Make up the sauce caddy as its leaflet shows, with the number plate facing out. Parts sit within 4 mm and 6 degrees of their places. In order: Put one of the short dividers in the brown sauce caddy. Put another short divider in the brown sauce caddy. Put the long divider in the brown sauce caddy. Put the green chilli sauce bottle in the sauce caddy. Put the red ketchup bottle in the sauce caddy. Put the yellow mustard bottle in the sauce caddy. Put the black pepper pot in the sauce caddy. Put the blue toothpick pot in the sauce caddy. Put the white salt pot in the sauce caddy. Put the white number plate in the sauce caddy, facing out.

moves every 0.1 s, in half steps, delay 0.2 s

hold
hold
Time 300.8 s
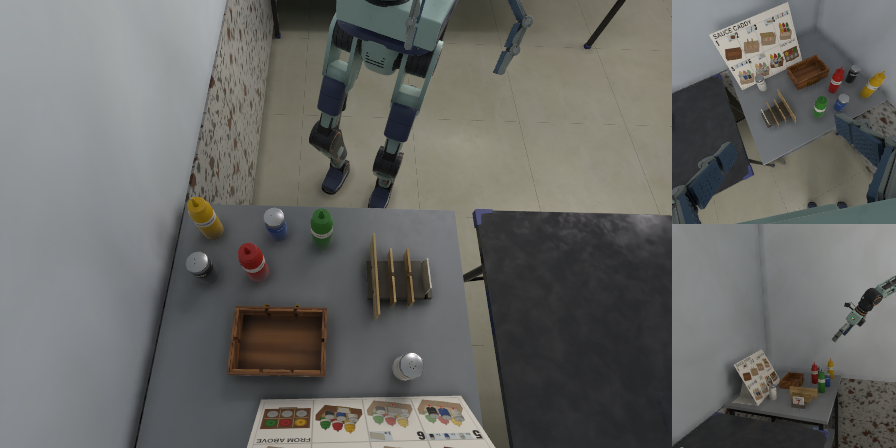C565 R548604373479577440404494526138e529517490

Re493500497
hold
Re489500495
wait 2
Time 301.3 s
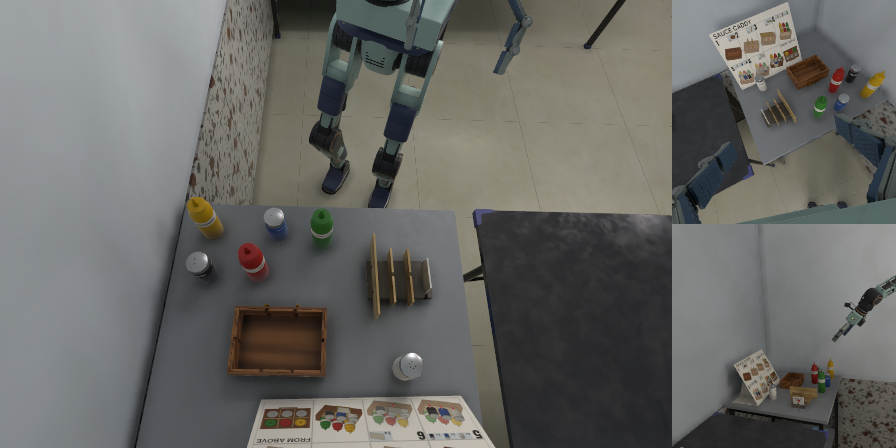C565 R548604373479577440404494526138e528517489

hold
hold
B502501500
B511505500
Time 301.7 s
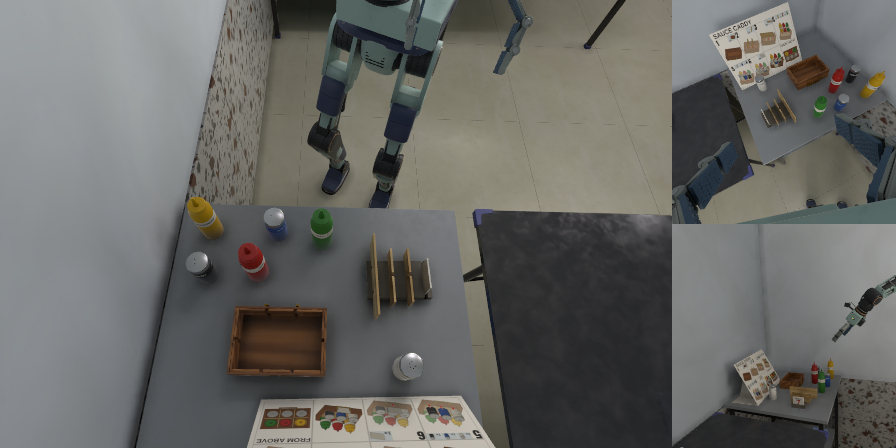C565 R548604373479577440404494526138e527517489

B524510500
B537516500
B547520500
B553523500
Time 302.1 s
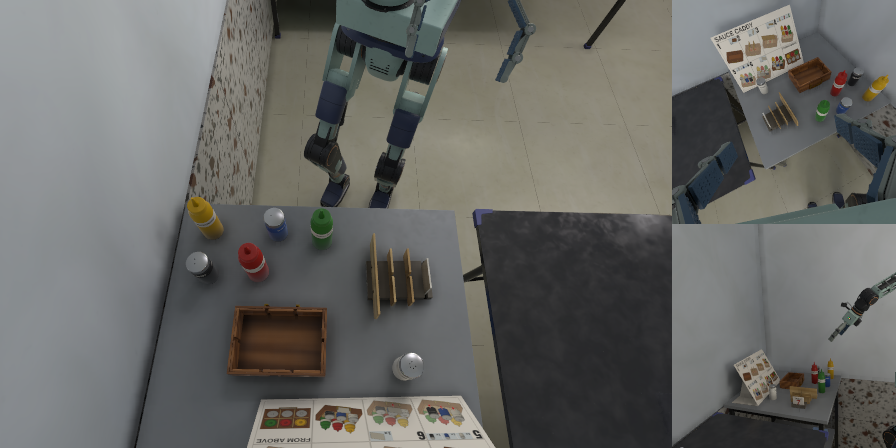C565 R547604364479577439404494526138e527517480

B554523499
B551522499
B544519500
B533514500
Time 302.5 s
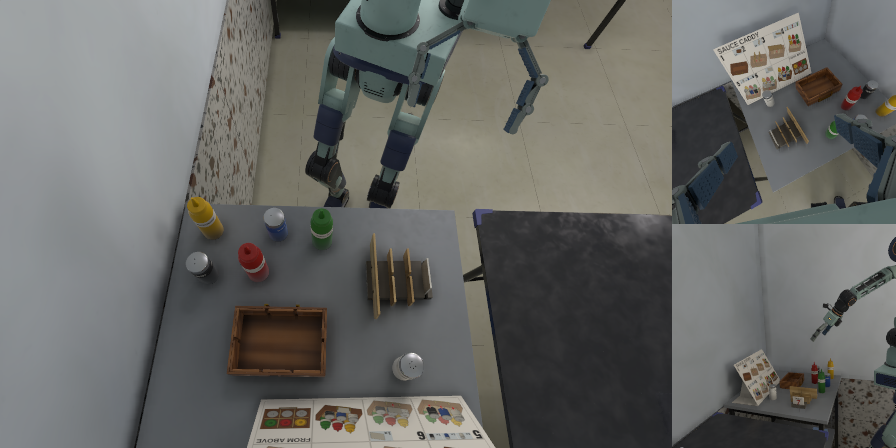C565 R546604341479577440404494526138e526517461

B519508500
B507503500
hold
hold
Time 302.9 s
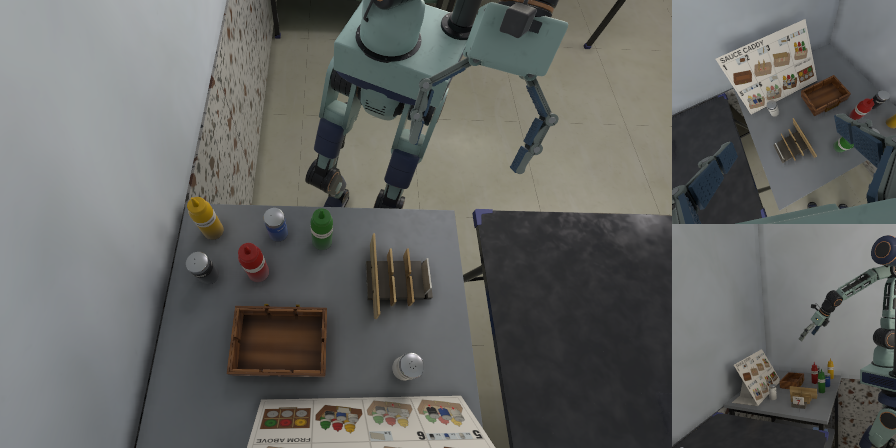C565 R546605327479577440404494526138e526517443

hold
hold
R499524497503498499500
R500544496503496497500
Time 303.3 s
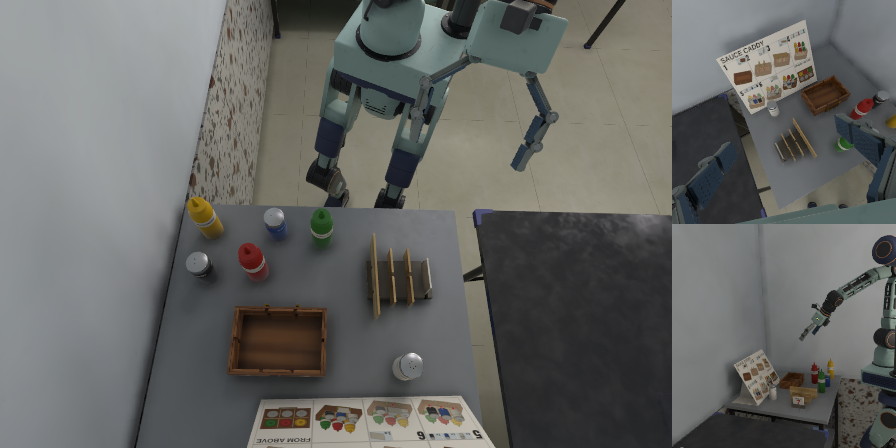C565 R546604328479577440404494526138e526517444

R500536496503496499500
Re494500493
hold
R500512500501498498470
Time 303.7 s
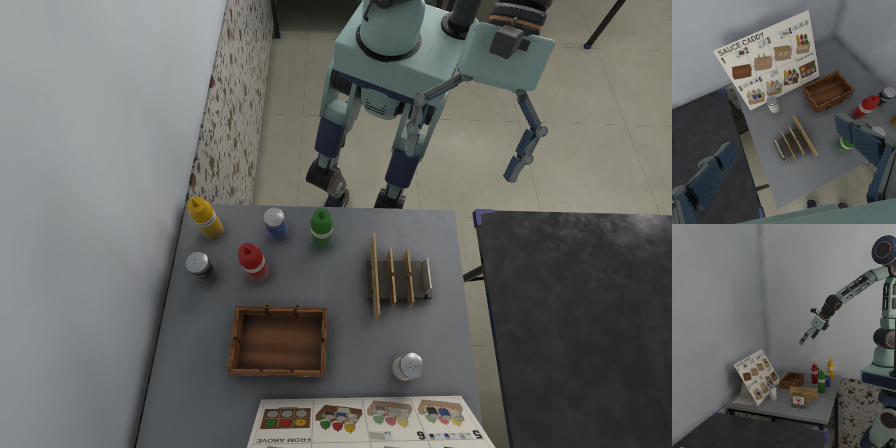C565 R546611327481578441403494524138e527517441

R498552495505496498500
R499576493506494496500
R501552494503494497500e506500468
Re489500486
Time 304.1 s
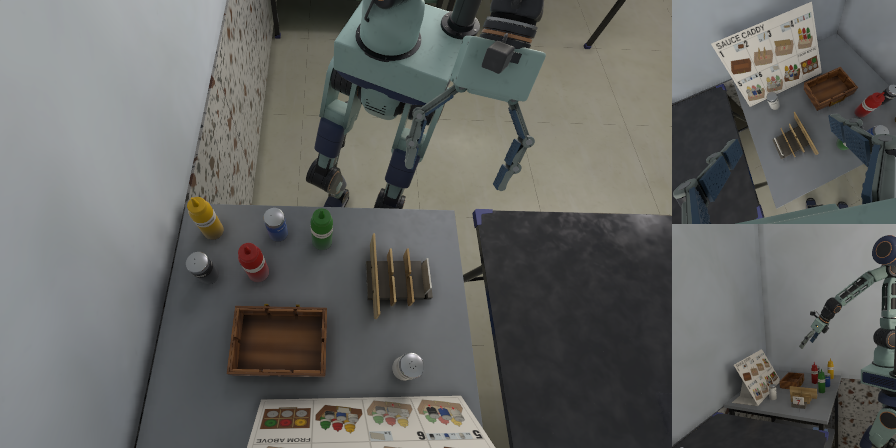C565 R546618327483580442403495522120e528517438

R501498503
Re489500495
hold
Re487502494
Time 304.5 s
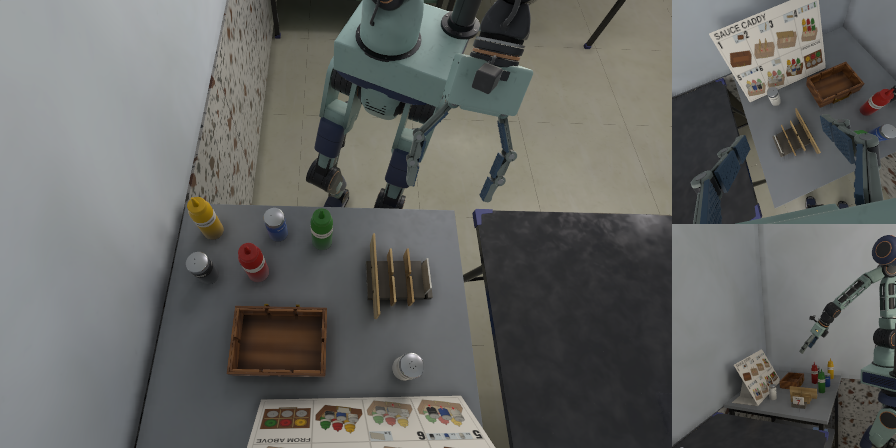C565 R546622326485580442402496520108e528517434

hold
Re484502492
R500502500e483502490
Re481504489
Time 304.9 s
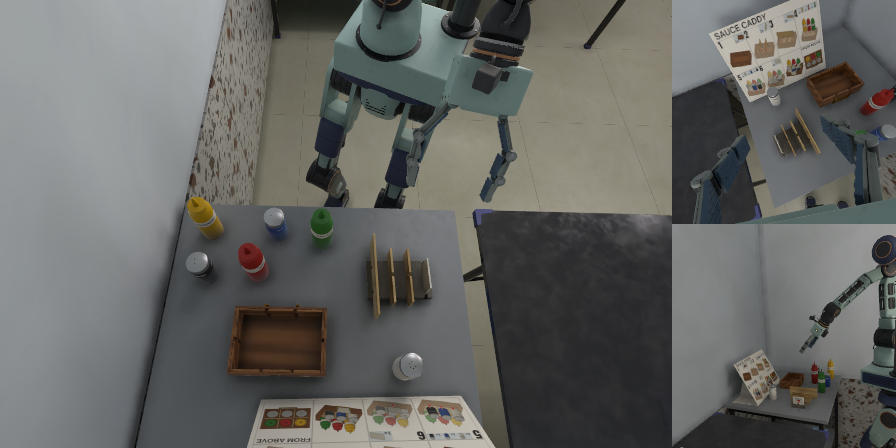C565 R546622326484580442402496520108e524517433

Re480504491
Re476504489
Re474504486
Re470506484
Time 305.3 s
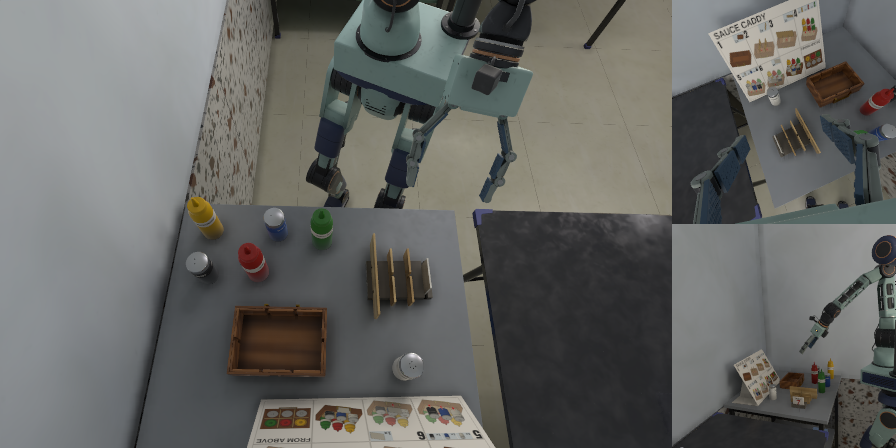C565 R546622326485580442402496520108e520518431

Re465508481
Re458510476
Re453514474
R501510498503500499460e459516470
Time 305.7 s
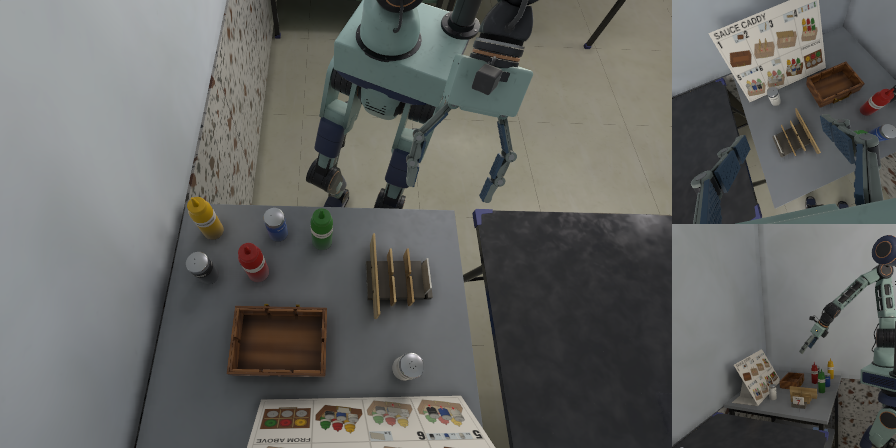C565 R546622326485580442402496520108e512519427

R500540496505496498460e500504471
R499572493507492499460e542494471
R499582493505492498460e523504451
R501586494506492496460e472526421
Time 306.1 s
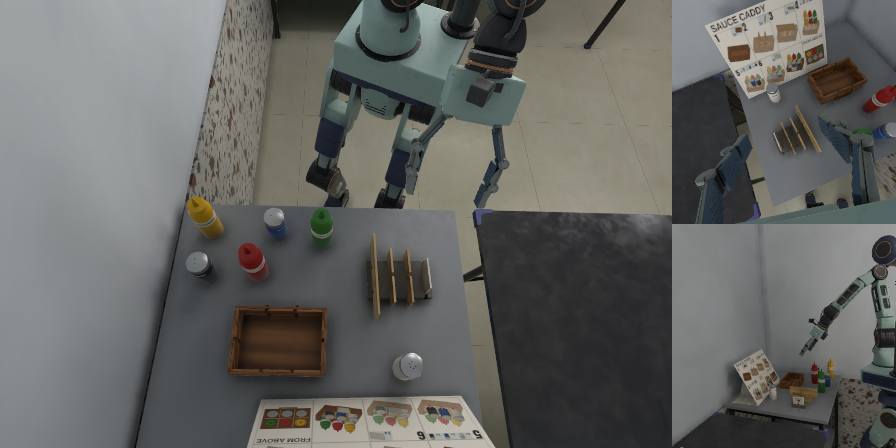C565 R545628325486582444402496518097e508521422

R499592493509490495460
R499602493511488496461e427566391
R499606493511488496500e413588387
R498606490509488495500e416602395
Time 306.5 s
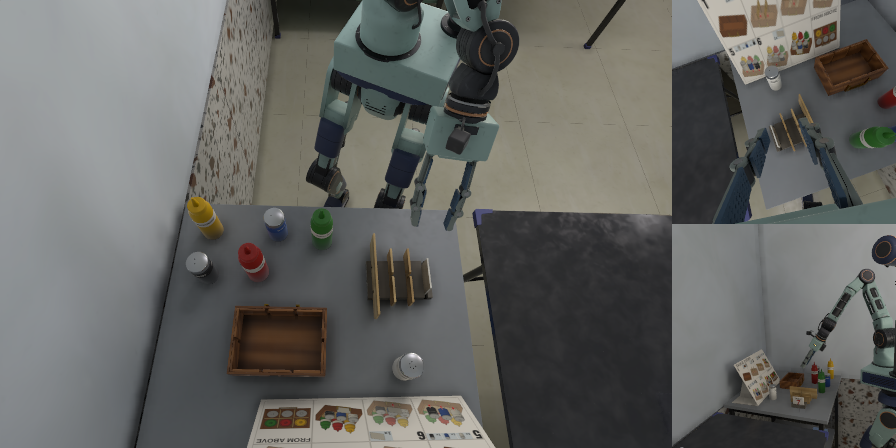C565 R545650323492586449401497510034e502529400

R500602491508488497500e418616410
R502602492508490497500e416634419
R500590491508492497500e436618442
R498570495505492498500e455592464
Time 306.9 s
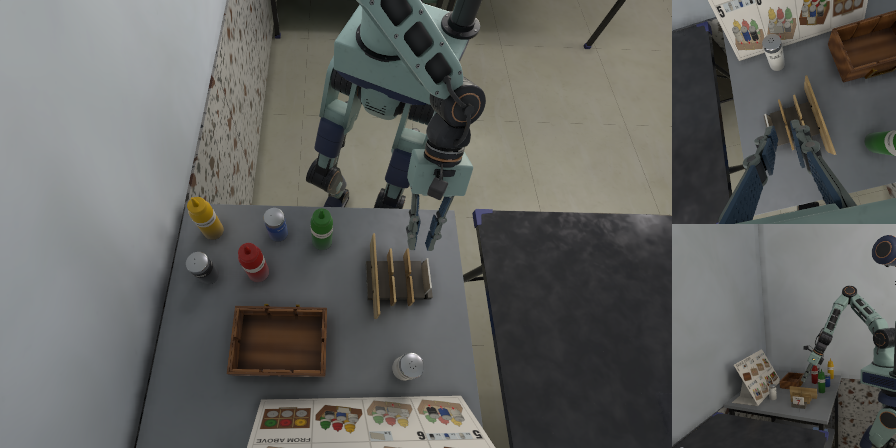C565 R545670322498589454400499502024e488547384

R499546497503494499500e467568480
R498520499e481534493
hold
R500498500500500500500
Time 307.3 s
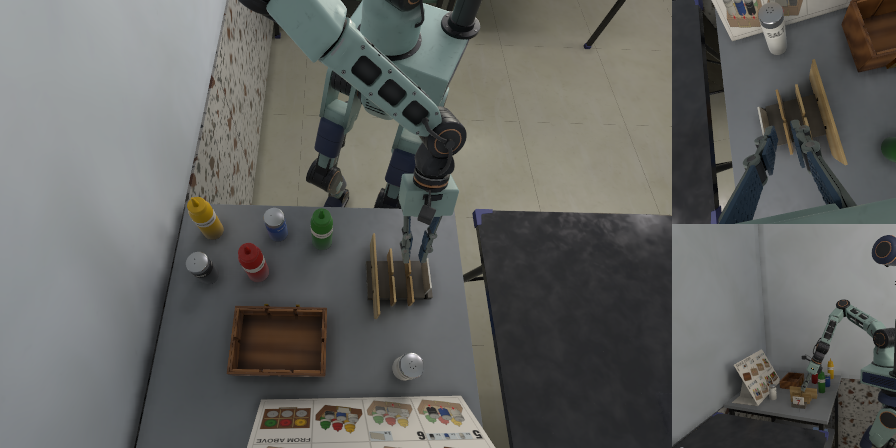C565 R545684321501591457400500498024e477569374

hold
hold
R502520496
R503542495500502500500
R503554495
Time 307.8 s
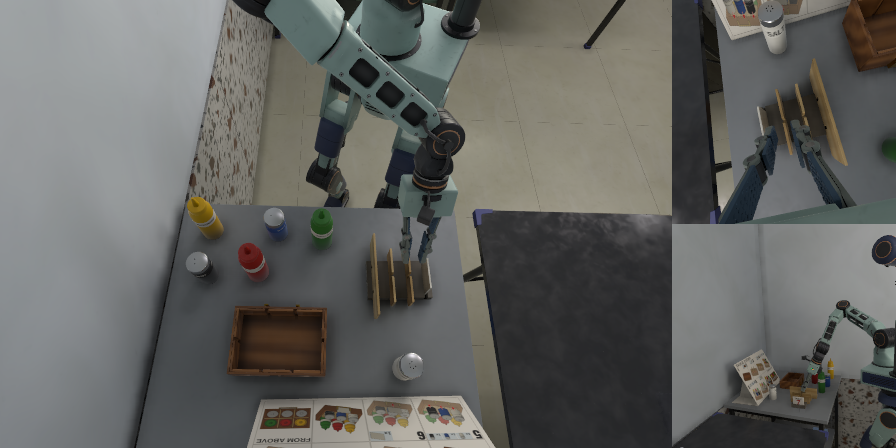C565 R545684321501591458400500498024e477569374

R501552494
R501542494
R500532496
R499516497
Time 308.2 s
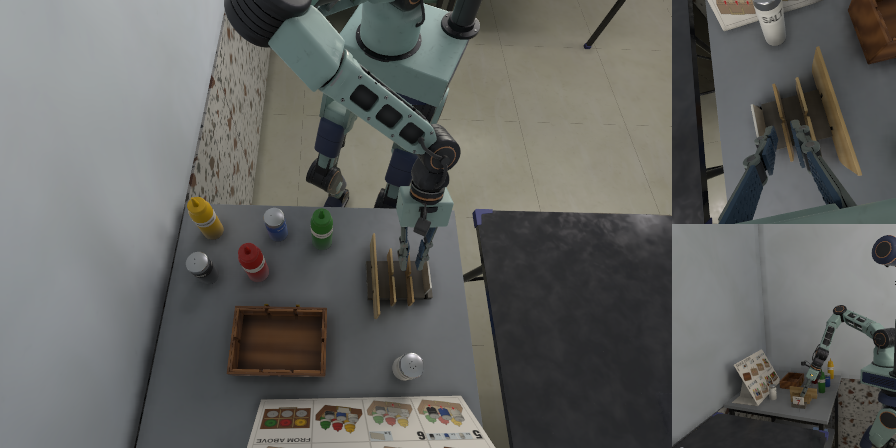C565 R545695319500591458400500498024e477580369

R501504498
hold
R500500500500500500476
hold
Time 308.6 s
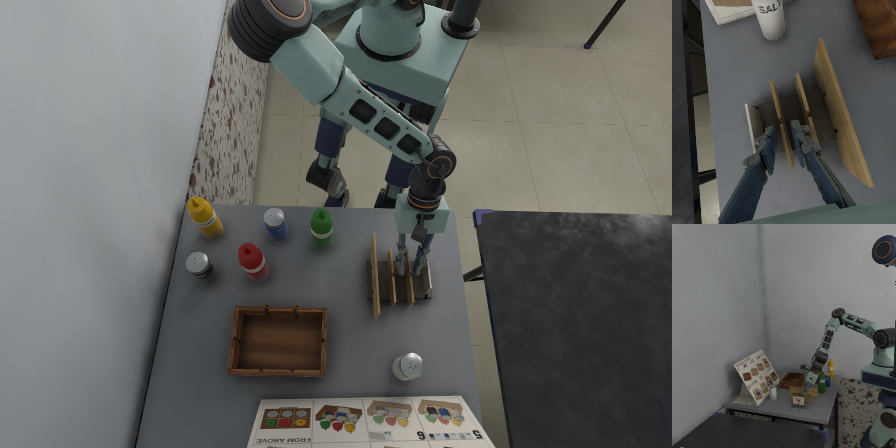C565 R545698318500591457400500498024e477582368

hold
hold
hold
hold
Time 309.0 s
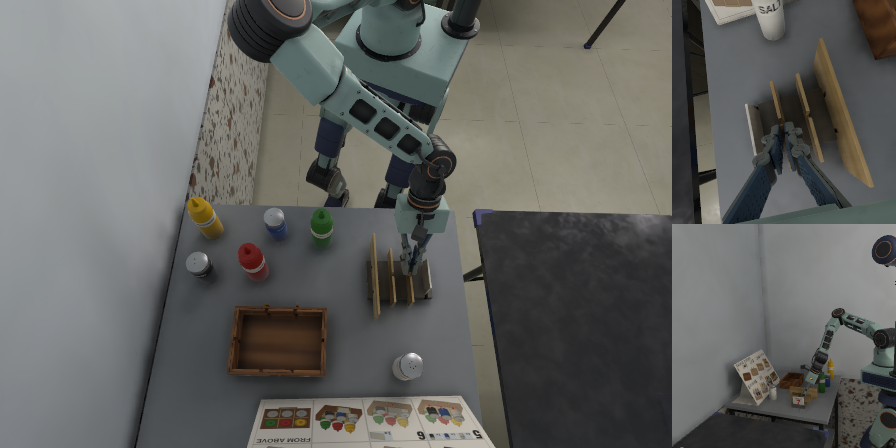C565 R545698318500591457400500498004e477582368

hold
hold
R500478500
R499454497
R490434489
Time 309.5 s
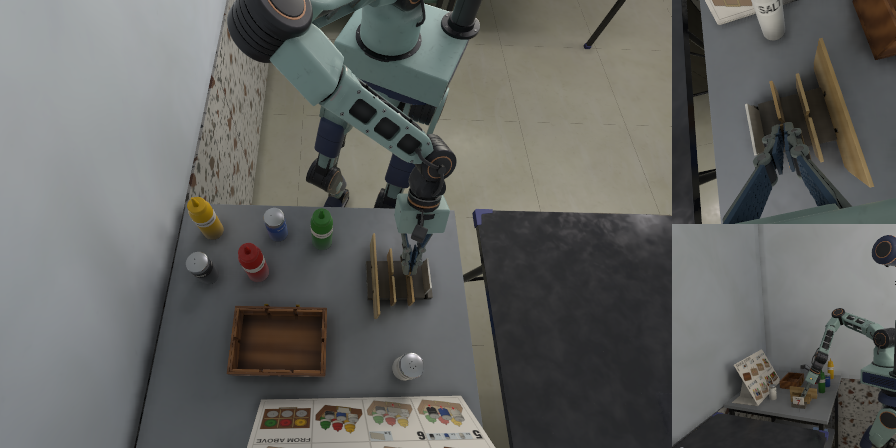C565 R545698318500591457400500498004e477582368

R476426476
R456428462
R439438452
R425450448
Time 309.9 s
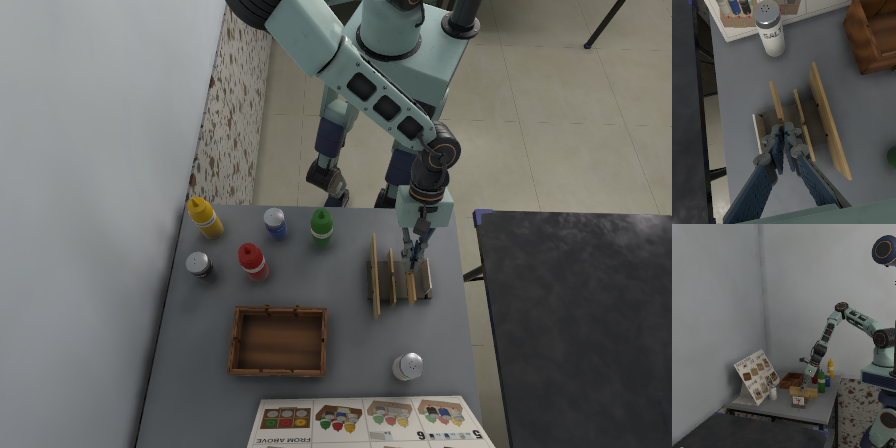C565 R541683315500591458400500498004e476567376

R415462445500500500500
R411474446
R408484447
R405492448500502500500
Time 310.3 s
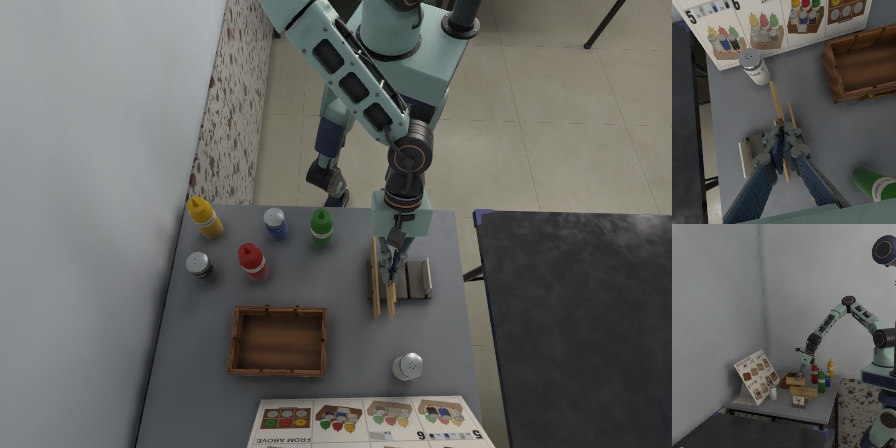C565 R525673304501591458400500498004e471562386

R404500449
R406510450
R406518450
R408528455499502502500
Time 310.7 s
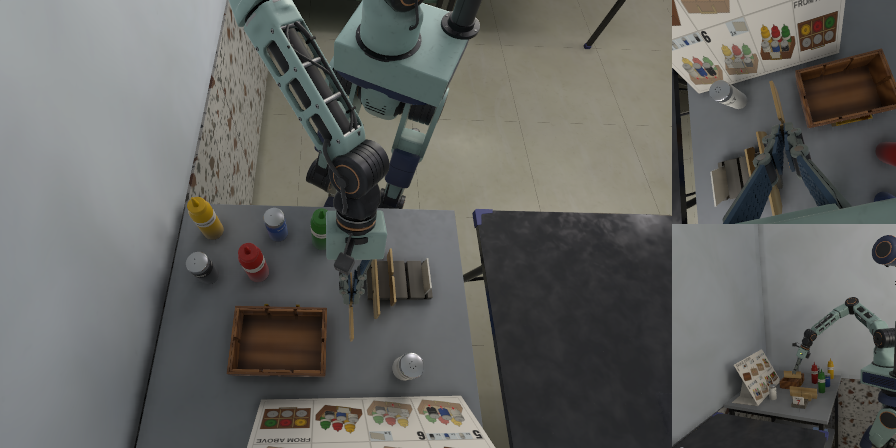C565 R504672292501591459400500499004e464568389

R416536461
R436536471497502501500
R457532483
R479518493
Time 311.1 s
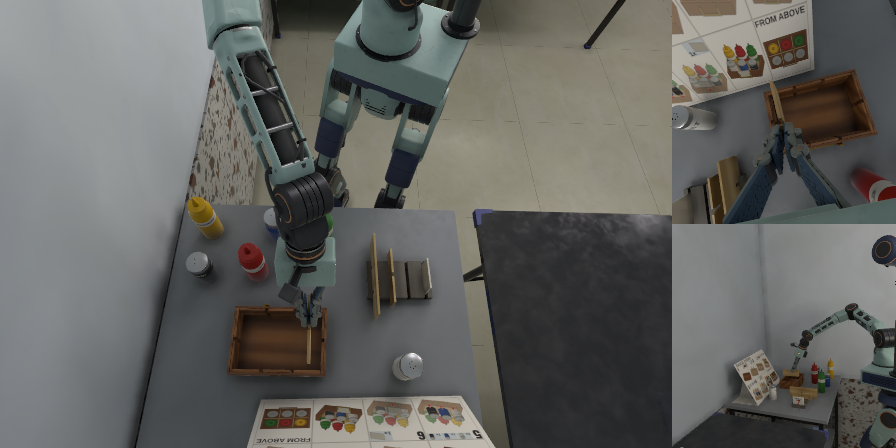C565 R485678283500591459400500500004e459579388

hold
hold
hold
hold
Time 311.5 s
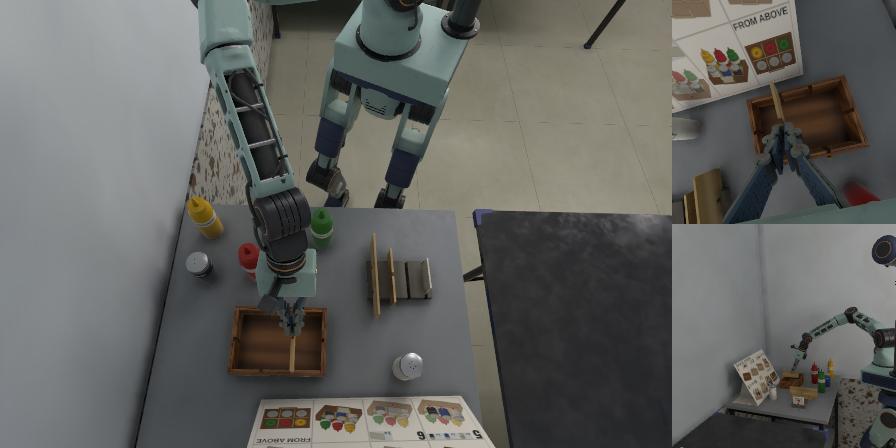C565 R481682282500591458400500500004e459581388

hold
R500500500500502500500
R497502501
R497506503498502499500
R497508503
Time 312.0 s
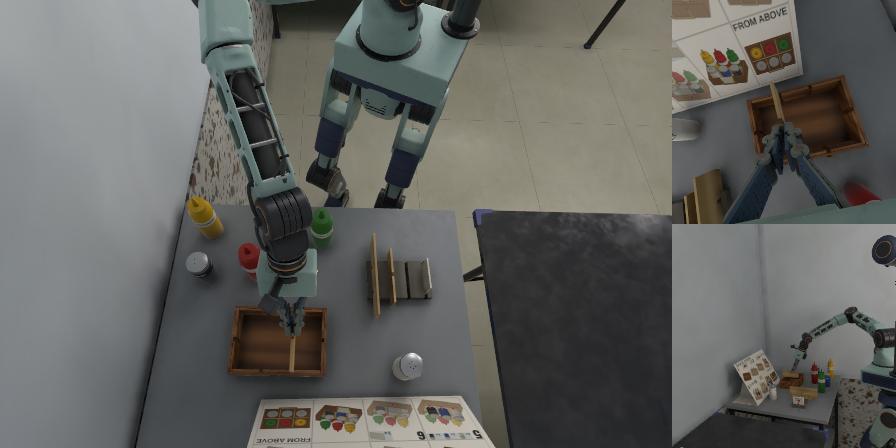C565 R481682282499591458400500501004e459581388

R500508500
R500510500
R500512500
R500512500
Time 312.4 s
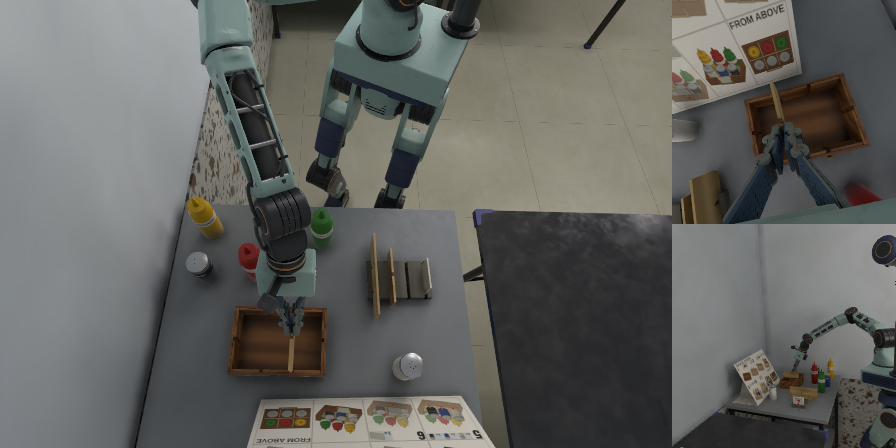C565 R481683282500590457400500502004e459582388

R500512500
R500512500
R500512500
R500510500
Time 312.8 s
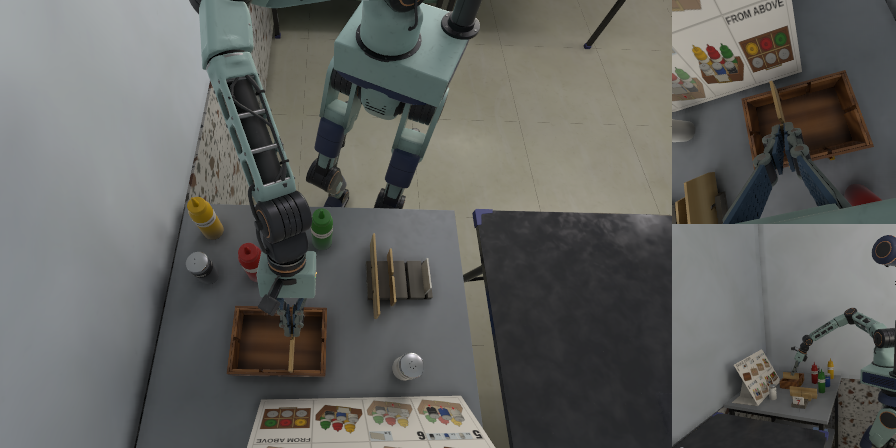C565 R481686282499590457400500502004e459583387

R500510500
R500510500
R500512500
R500512500
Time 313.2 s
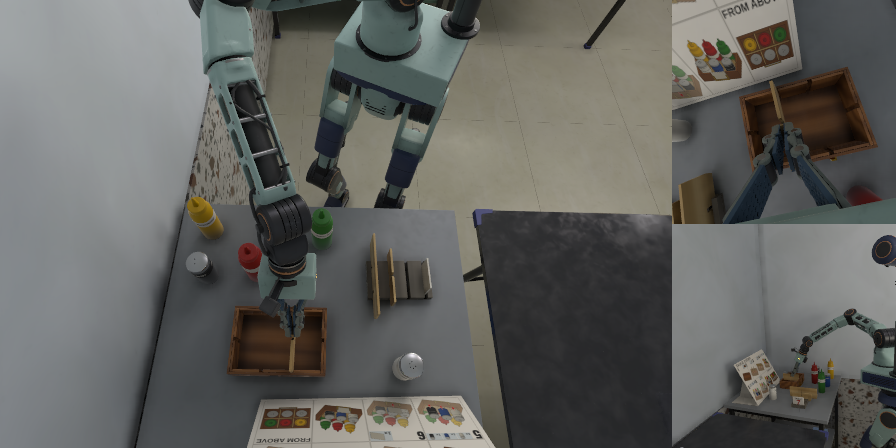C565 R481689282499590457400500502004e459585387

R500512500
R500512500
R499512502
R499510502
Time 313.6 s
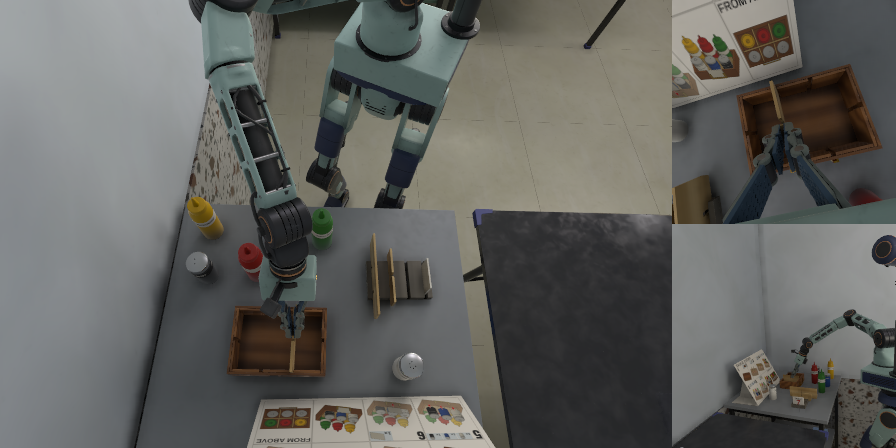C565 R481691282499590457400500502004e459586386

R500510500
R501512498
R502512501
R502510501
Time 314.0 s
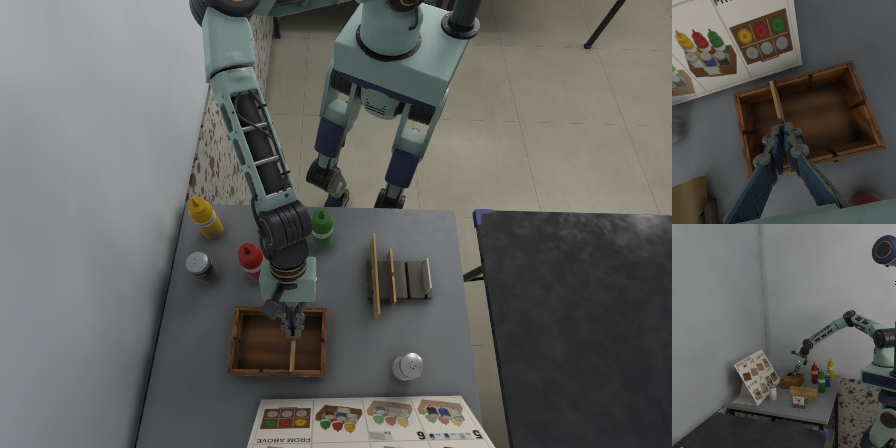C565 R480694282500590457400500502004e458587386

R500510500
R500512500
R500512500
R500510500
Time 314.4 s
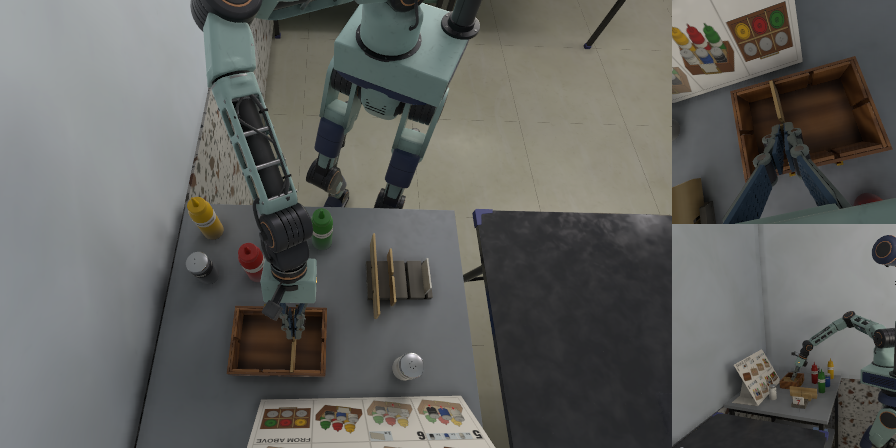C565 R480696282499590457400500502004e459589385

R500506500
hold
R500500500
hold
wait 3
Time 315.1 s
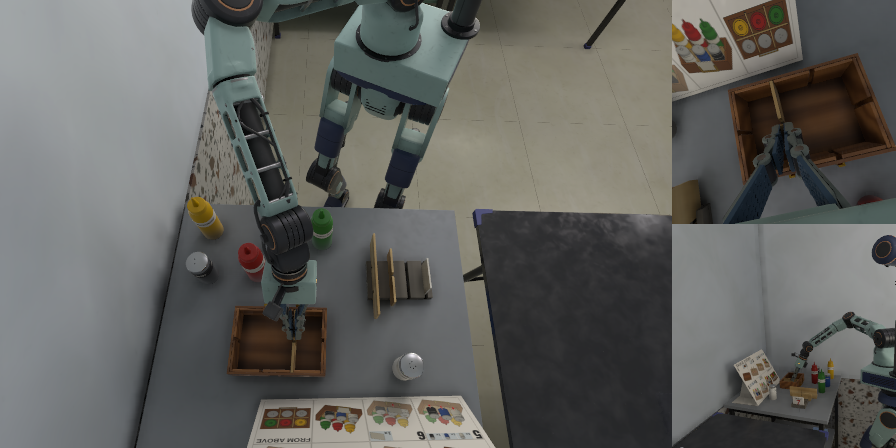C565 R481697282499590457400500502004e459590385

hold
R499500502500500500512
hold
R500500500
hold
R501490503
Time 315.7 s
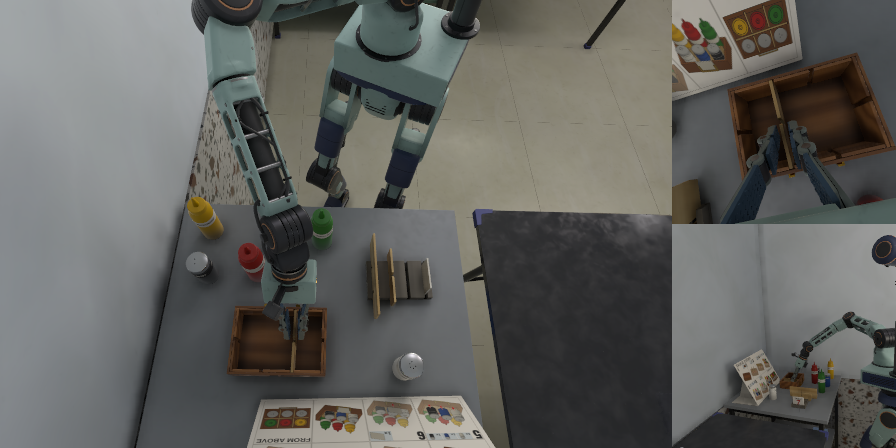C565 R480697282499590457400500502018e459590385

R501470507
R511456514
R530454521502498501500
R555460528504496500500
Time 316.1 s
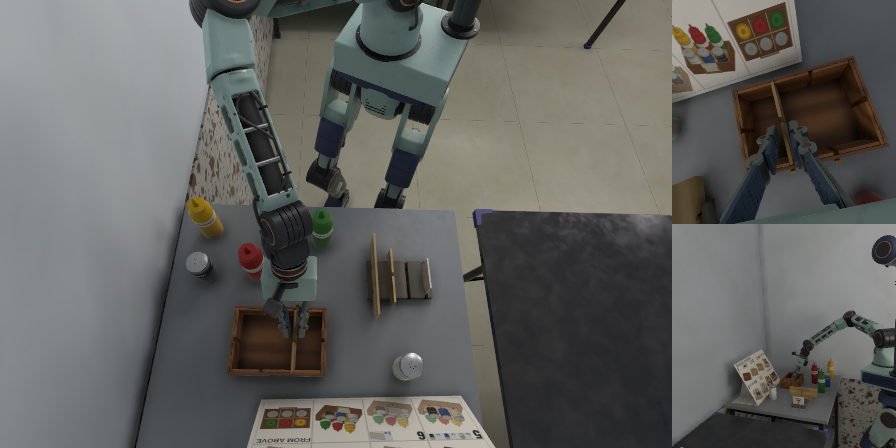C565 R481693283499590457400500502018e458588386

R576466535504494500500
R588472538502494501503
R590474539500496500503
R591478542498496499503
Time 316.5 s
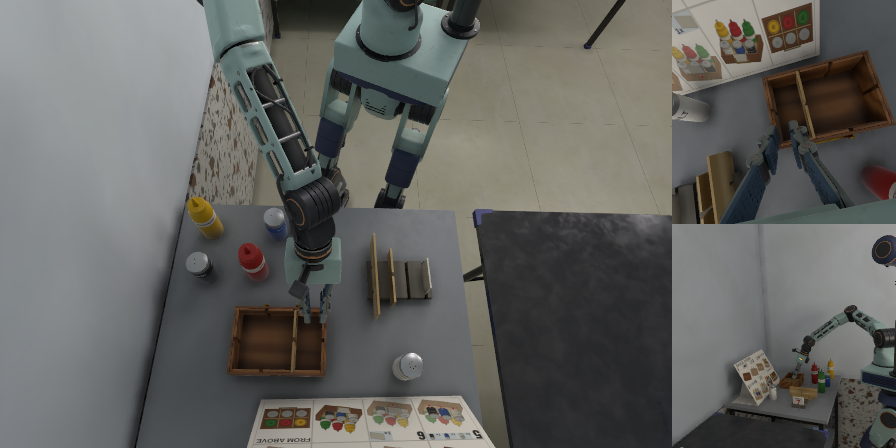C565 R494685290500591459400500499018e460579387

R591480546496498498500
R590486548494500499500
R588494547492502498500
R586508548492502498500
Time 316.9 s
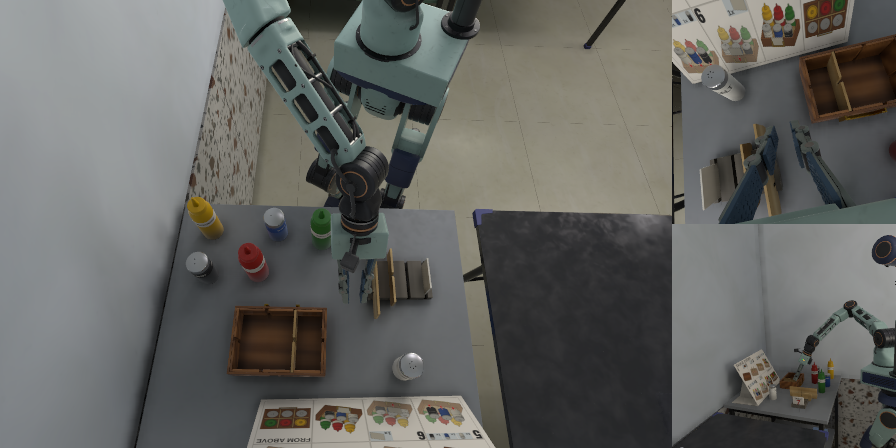C565 R514680299501590456400500497023e465570386

R578524547489504499500
R562536537491504500500
R535542520498500499500
R516536508
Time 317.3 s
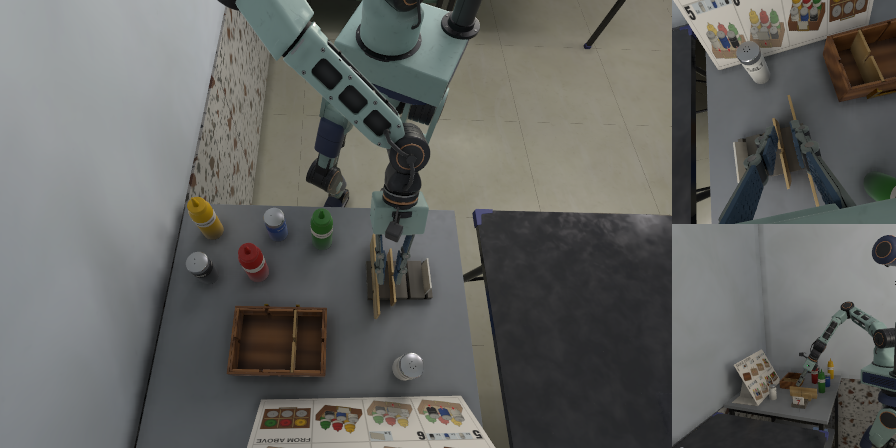C565 R533684310500586449400499500023e468575379

R504518502
hold
hold
hold
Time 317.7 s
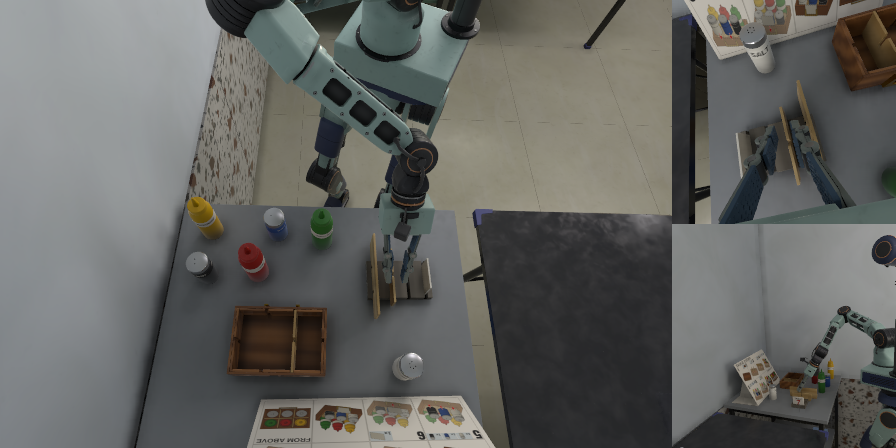C565 R535689311500586449400500499023e469579377

hold
R500514496
R498528490
R498534490
R502534492
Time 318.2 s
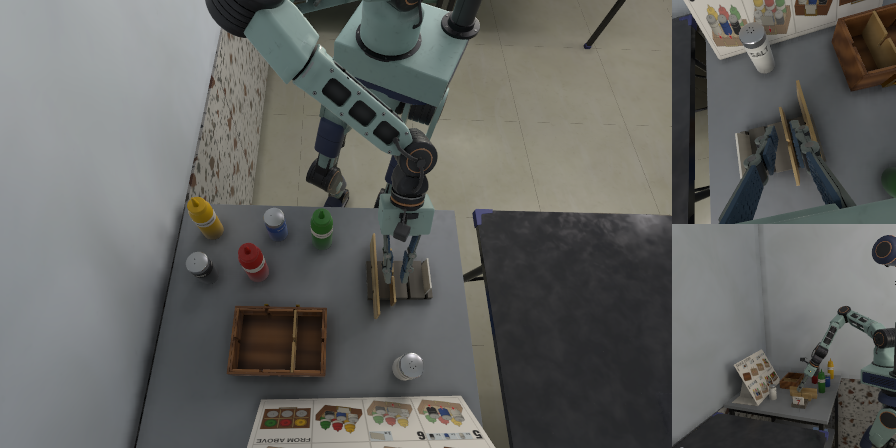C565 R535691311500586450400500499023e469582376

R502528492
R500520496
hold
R500502500
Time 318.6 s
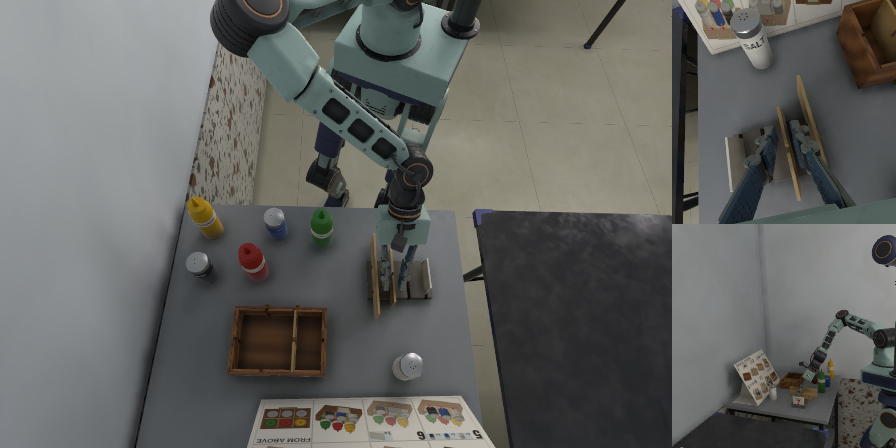C565 R535697309501586450400500499023e469586374

hold
R500500500500500500477
hold
R500500500
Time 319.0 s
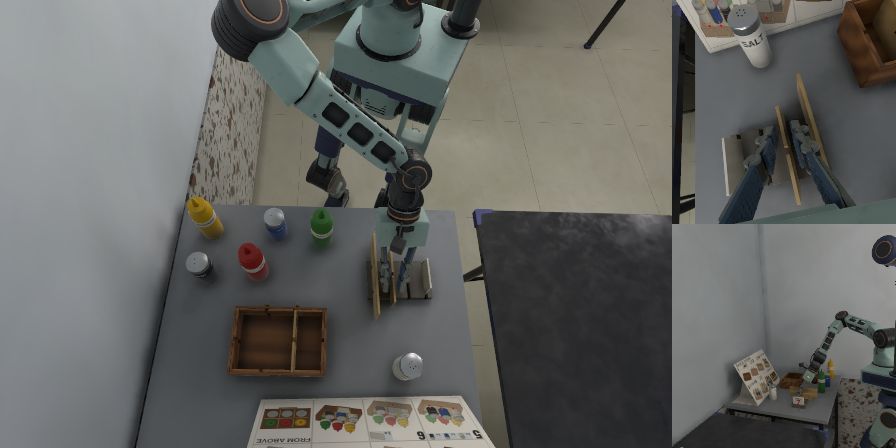C565 R535698309501586450400500499023e469587373

hold
hold
hold
hold
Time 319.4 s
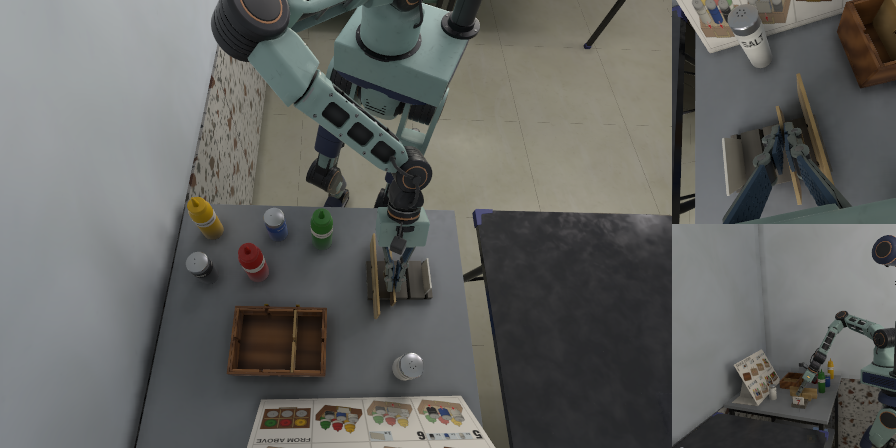C565 R535698309501586450400500499004e469587373

hold
R500480500
R499458497
R496436489
R490424480
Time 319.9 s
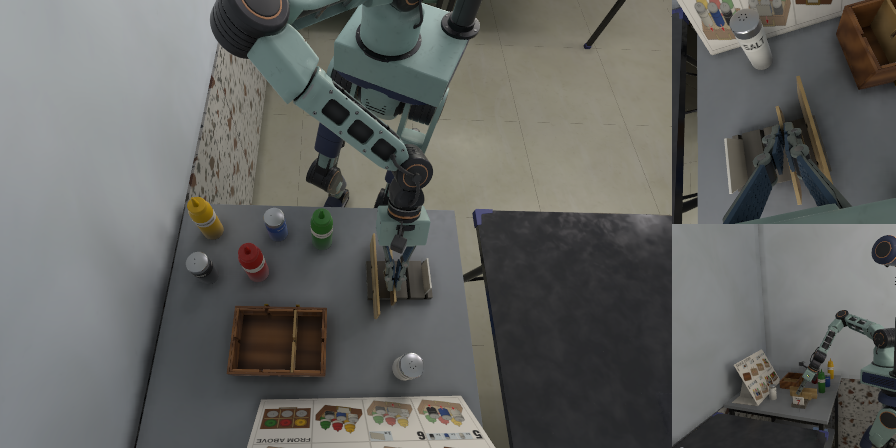C565 R535694308501586449400500499004e469583374

R476418467502502501500
R460422457
R441434451
R425454452
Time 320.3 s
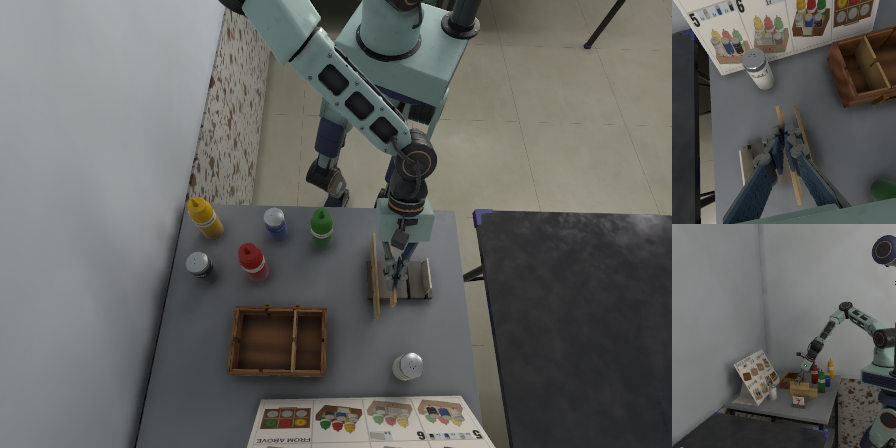C565 R531679303500587450400499500004e470572379

R414472452498502499500
R409486454
R406500456
R404510460
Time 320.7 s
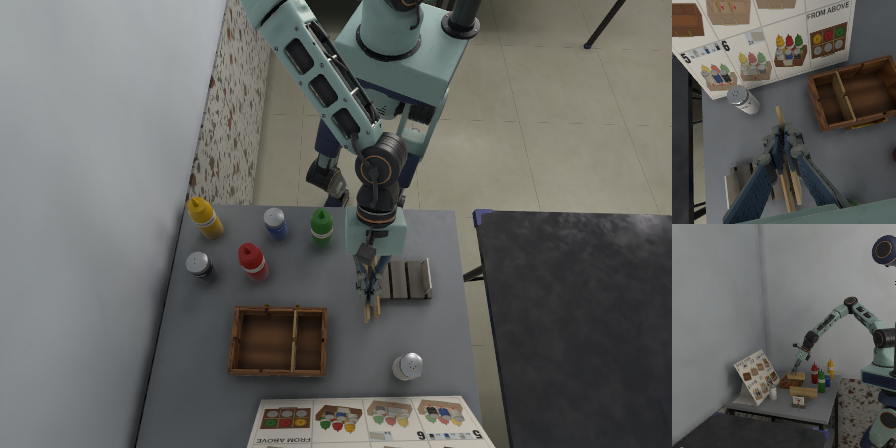C565 R512670292500587450400500500004e467565388

R405518463497502501500
R408522462
R406524461499502502500
R407526464
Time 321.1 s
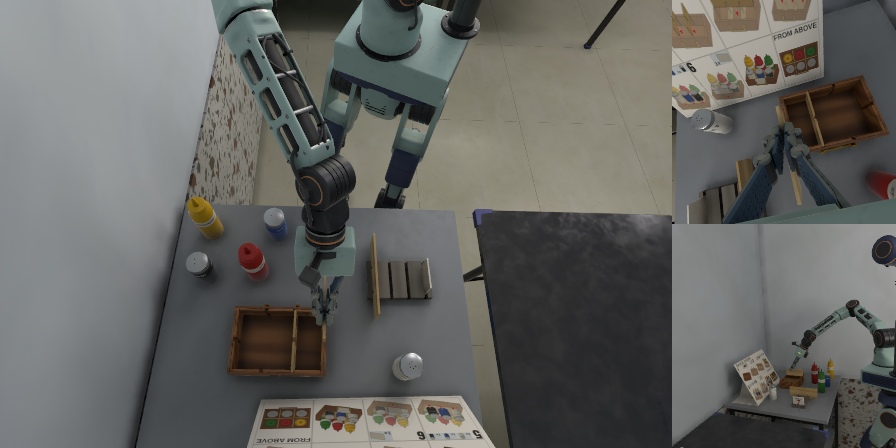C565 R491673283499586449400500501004e461572390

R408528466
R414528467
R433522473
R454516481
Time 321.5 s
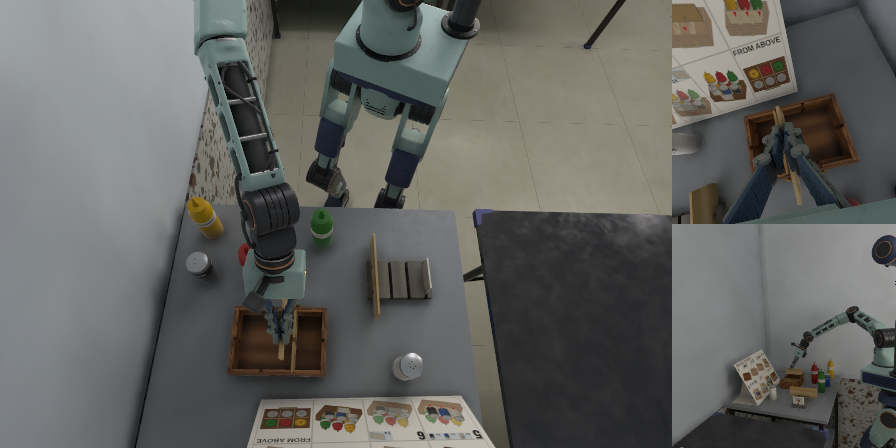C565 R471679276499587450400500502004e457584390

R476508489
R493502497
hold
hold
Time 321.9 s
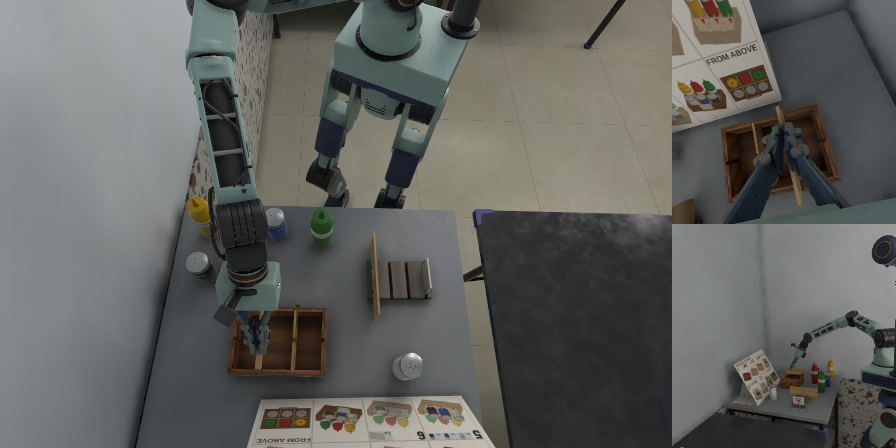C565 R465681273499586450400500502004e456588389

hold
R501502498
R502504496499502497500
R502506496
R501508498500500500500
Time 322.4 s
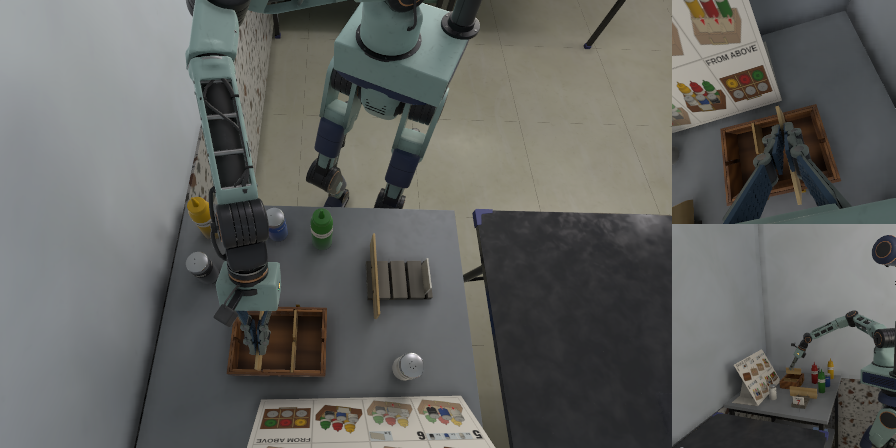C565 R465682273499586449400500502004e456588389

R500510500
R500512500
R500512500
R502510501
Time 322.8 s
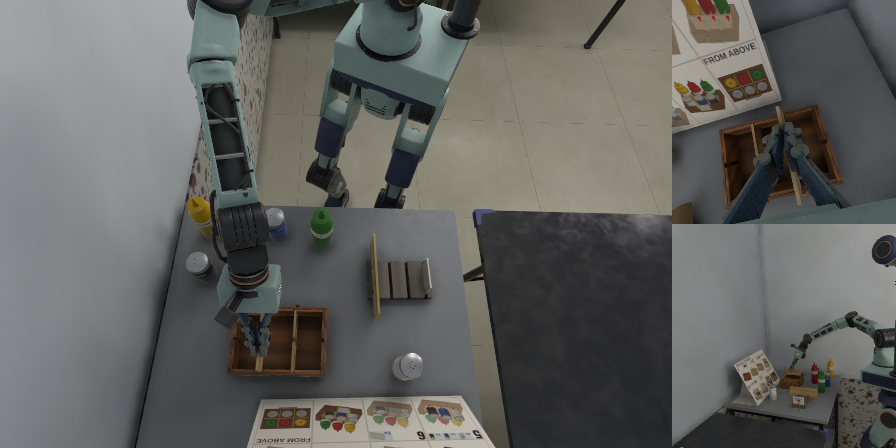C565 R465684273499586449400500502004e456589389

R499510502
R499510502
R500512500
R500512500
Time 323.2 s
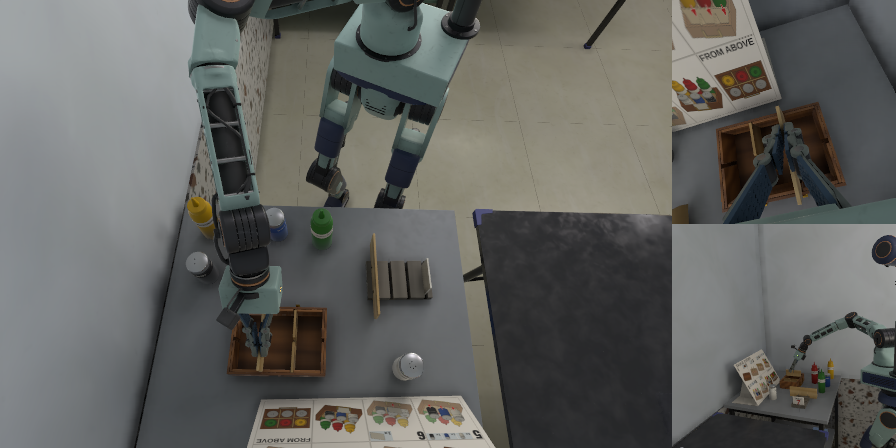C565 R465686273499586449400500502004e456591388

R500512500
R500512500
R500512500
R500512500
